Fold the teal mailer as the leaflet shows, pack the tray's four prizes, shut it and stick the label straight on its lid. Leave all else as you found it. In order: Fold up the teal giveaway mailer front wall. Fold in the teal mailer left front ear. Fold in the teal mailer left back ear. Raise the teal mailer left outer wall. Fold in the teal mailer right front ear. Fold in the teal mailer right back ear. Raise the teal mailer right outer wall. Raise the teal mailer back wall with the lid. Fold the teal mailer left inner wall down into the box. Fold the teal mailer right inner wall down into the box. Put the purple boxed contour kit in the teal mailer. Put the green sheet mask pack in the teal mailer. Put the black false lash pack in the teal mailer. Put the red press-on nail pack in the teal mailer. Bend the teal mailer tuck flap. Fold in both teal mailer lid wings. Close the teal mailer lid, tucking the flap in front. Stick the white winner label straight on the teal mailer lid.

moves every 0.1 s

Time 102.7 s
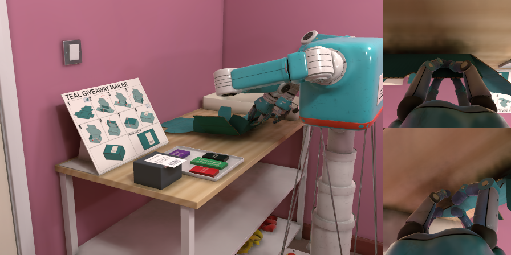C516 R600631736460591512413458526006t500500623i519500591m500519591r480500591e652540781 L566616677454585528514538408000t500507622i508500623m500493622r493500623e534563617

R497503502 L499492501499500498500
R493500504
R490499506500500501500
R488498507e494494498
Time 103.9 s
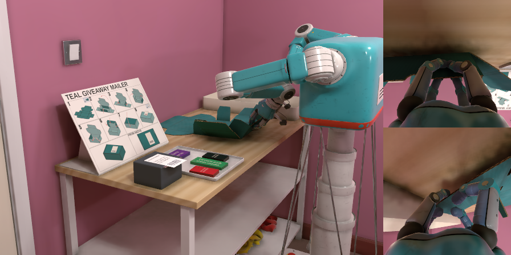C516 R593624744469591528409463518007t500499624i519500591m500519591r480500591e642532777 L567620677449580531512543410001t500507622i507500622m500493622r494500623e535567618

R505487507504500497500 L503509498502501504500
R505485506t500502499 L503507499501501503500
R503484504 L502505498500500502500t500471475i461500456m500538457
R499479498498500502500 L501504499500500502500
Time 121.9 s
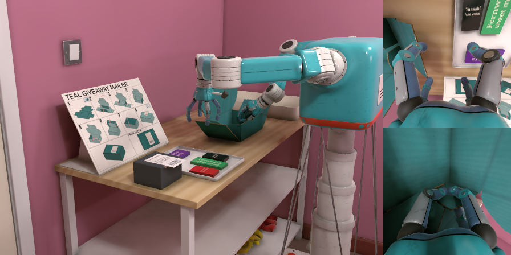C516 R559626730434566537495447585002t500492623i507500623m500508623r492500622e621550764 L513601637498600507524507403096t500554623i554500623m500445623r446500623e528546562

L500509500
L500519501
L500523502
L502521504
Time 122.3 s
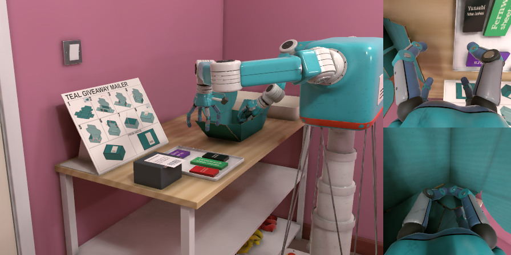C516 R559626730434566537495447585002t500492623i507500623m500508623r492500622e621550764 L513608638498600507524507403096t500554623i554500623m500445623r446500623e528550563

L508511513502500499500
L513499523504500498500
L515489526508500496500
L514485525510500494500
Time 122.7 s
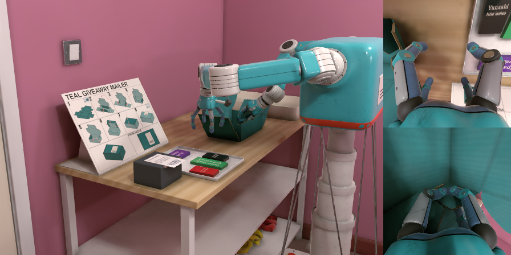C516 R559626730434566537495447585002t500492623i507500623m500508623r492500622e621550764 L518609646502599513524513404096t500554623i554500624m500445623r446500623e527553566

L514484525512501493500
L516486528513501493500
L517491530514501492500e500508505
L517495530513501492500e500510507
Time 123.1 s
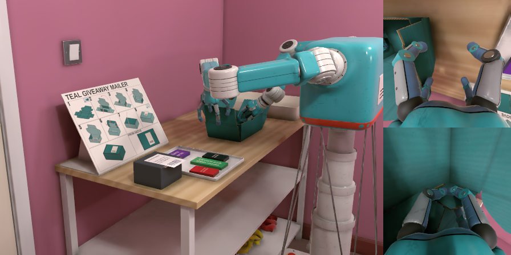C516 R559626730434566537495447585002t500492623i507500623m500508623r492500622e621550764 L525604658513594532525528407096t500555623i554500623m500446623r446500623e527555569

L518498531508501495500e498509517
L518500531m500500501
L516503528
L514507524
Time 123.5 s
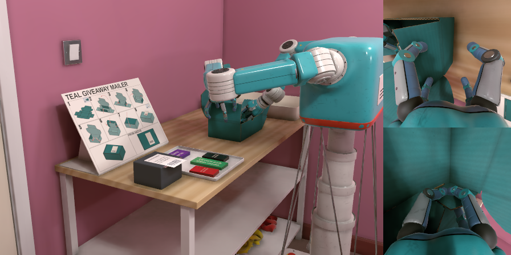C516 R559626730434566537495447585002t500492623i507500623m500508623r492500622e621550764 L533603670518591538526533409096t500554623i554500623m500445623r446500623e526559578

L511510520
L509512516
L507514513i503500500
L506516510i503500499m500500499
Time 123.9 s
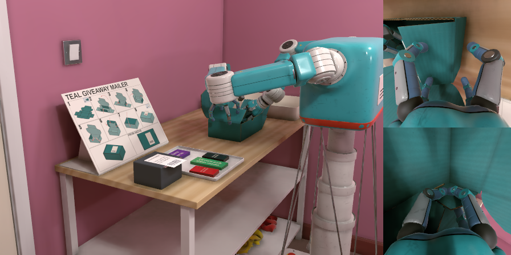C516 R559626730434566537495447585002t500492623i507500623m500508623r492500622e621550764 L538609678518591538526533409096t500554623i553500623m500445624r446500623e527562585

L504516507
L503515505i503500499
L502513503i503500500
L501511501
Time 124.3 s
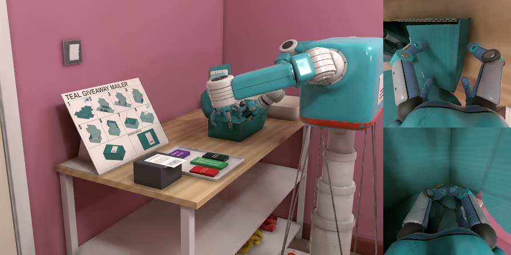C516 R559626730434566537495447585002t500492623i507500623m500508623r492500622e621550764 L539616681518590539526533409096t500555623i556500622m500446623r446500623e528566587

L500506500
L500502500
Li499500500
Li499500501
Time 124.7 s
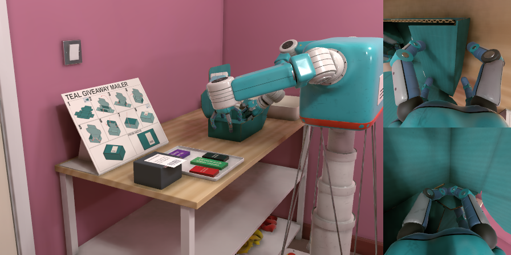C516 R559626730434566537495447585002t500492623i507500623m500508623r492500622e621550764 L539617681518591538526533409096t500554623i557500623m500445623r446500623e528567587

Lt500496500i495500501m500505500r503500500
L500500501498500501500t500488500i487500500m500513500r511500499
L500501502497500503500m500513500r511500500
L500502502496499504500i488500500m500513500r512500500
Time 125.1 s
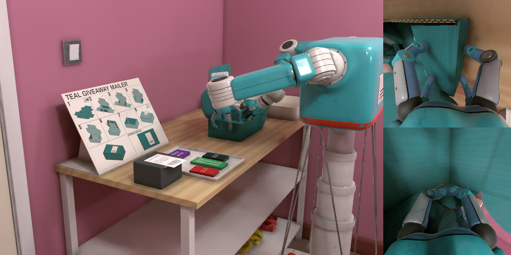C516 R559626730434566537495447585002t500492623i507500623m500508623r492500622e621550764 L539617681517591537526532409082t500548623i553500623m500452623r451500623e528567589

L500503501494499504500t500496500i487500500m500512500r512500500
L500503501494500504500t500509500i487500500m500512500r512500500
L501503502494500503500i488500500m500512500r499500500
L501504501494500503500i488500500m500509500
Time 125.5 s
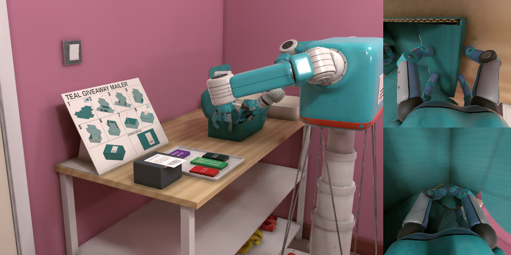C516 R559626730434566537495447585002t500492623i507500623m500508623r492500622e621550764 L539619681511595529525525406071t500549623i540500623m500465623r460500624e528565594

L501505500494500504500i488500500m500498500
L500506500494499504500i488500500
L499506499494499503500i488500500
L499505499493500503500t500491500i491500497m500512497r510500498
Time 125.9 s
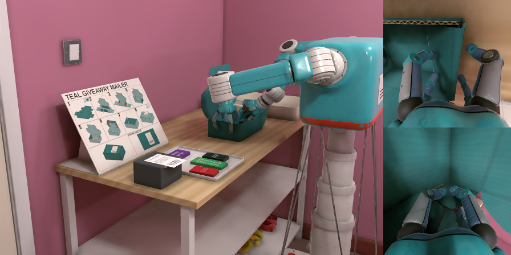C516 R559626730434566537495447585002t500492623i507500623m500508623r492500622e621550764 L540621681506598520524518405075t500552623i532500624m500464623r457500623e528564598

L498504500494500504500
L498504499495500504500i495500497
L499503499496500503500r504500500
L499503499496499502500i497500499
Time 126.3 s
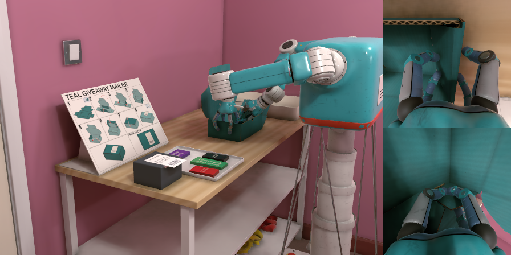C516 R559626730434566537495447585002t500492623i507500623m500508623r492500622e621550764 L539623681501599512524512404056t500544623i528500622m500475621r465500622e529563602

L499503499496499502500
L499503498497500503500i499500500m500502500
L499502498499500503500
L499501499500500503500
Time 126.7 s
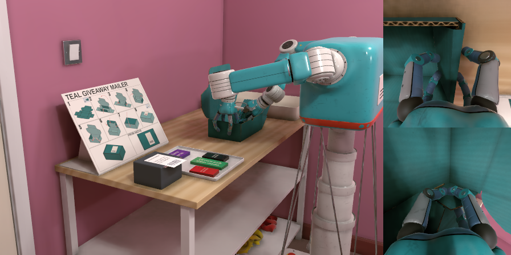C516 R559626730434566537495447585002t500492623i507500623m500508623r492500622e621550764 L539624680497600509524509403055t500544623i526500621m500476621r467500622e529563604

L498500499501500504500t500499500i499500500m500503500r501500500
L498500499501500504500t500498500i497500499m500504499r503500499
L498500499500500504500t500497500i496500499m500505498r504500499
L498500499500499504500t500497500i494500499m500506498r505500499
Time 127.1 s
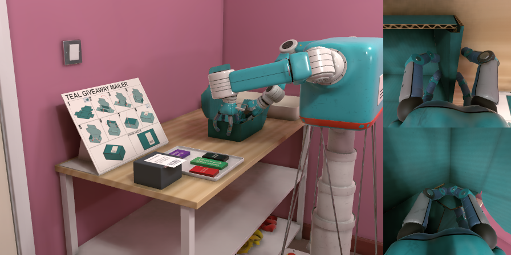C516 R559626730434566537495447585002t500492623i507500623m500508623r492500622e621550764 L538625680491599510523512403052t500542623i526500621m500477621r469500622e529563604

L497500499500499504500t500496499i494500498m500507497r505500499
L497500499500500503500t500496499i493500498m500507497r505500499e499496500
L497500499501500504500t500496499i493500497m500508497r505500499
L497500498501500504500i492500497m500508497r505500499
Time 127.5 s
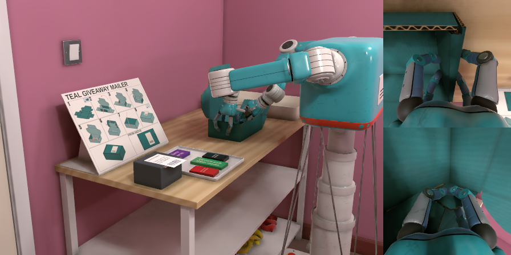C516 R559626730434566537495447585002t500492623i507500623m500508623r492500622e621550764 L537625680486598511523514404044t500537622i523500621m500480620r474500621e529561604

L496501497500499504500t500497499i491500496m500509496r505500498
Lt500497500i490500496m500510496r506500498
Lt500496499i489500495m500511494r507500497
Li488500495m500512494r508500497
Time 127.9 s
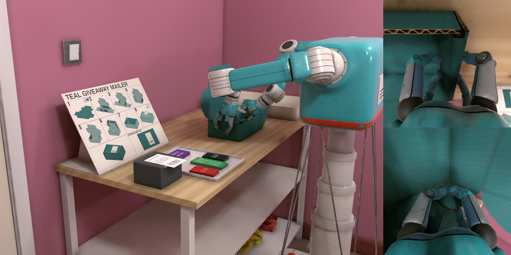C516 R559626730434566537495447585002t500492623i507500623m500508623r492500622e621550764 L537625680483598511523515404040t500534622i523500620m500480620r475500620e529561604

L497500497498500501500t500497499i487500494m500513493r509500496
L497501498494500504500t500497499i486500494m500514493r510500496
L497502499490499506500t500496499i485500493m500515492r511500495
L497502499488499507500i484500493m500516492r513500495
